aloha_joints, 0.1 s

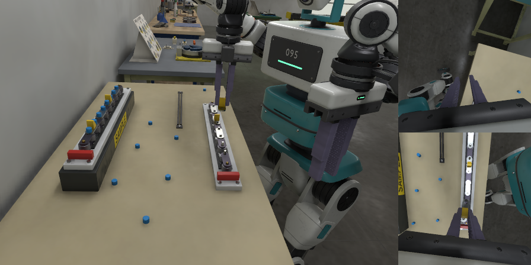R joints 125 18 -100 105 -57 84 22, 354 -26 189, -1 -1 -100, -87 50 0, 17. L joints 124 74 -101 118 -71 105 -44, 353 341 187, 0 0 -100, 100 0 0, 29. Torso joints 339. Base. Camera 768 617 479, -42 -78 -46, -89 45 5
[2.173, 1.289, -1.756, 2.059, -1.237, 1.839, -0.775, 0.23, 2.182, 0.314, -1.752, 1.839, -0.999, 1.462, 0.383, 0.13, 0.339, 0.000, 0.000, 0.000]

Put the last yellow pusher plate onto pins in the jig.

[2.172, 1.286, -1.756, 2.058, -1.237, 1.840, -0.774, 0.23, 2.182, 0.317, -1.752, 1.842, -1.000, 1.460, 0.384, 0.06, 0.339, 0.000, 0.000, 0.075]
